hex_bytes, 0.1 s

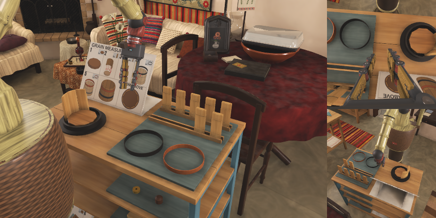R -160 568 1152, -17 91 -37, -92 -1 40, 32. Base. Camera 766, -1 51 86, 100 1 0

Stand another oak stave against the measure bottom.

80472380186B80C71FC22800800800
